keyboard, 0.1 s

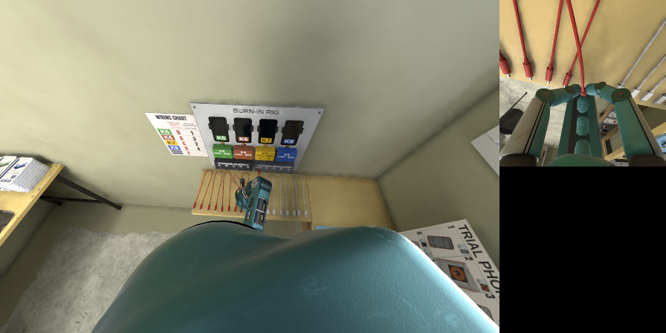R -15 820 270, 3 99 -16, 95 -8 -31, 10, tips 0 -12 152, 12 7 151, -13 7 151. Base. Head -30 57. Camera 855, 0 84 54, 100 0 0

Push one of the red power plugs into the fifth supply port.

> r10 w2 i2 q3 l2 x10 middle 1 -1 -1
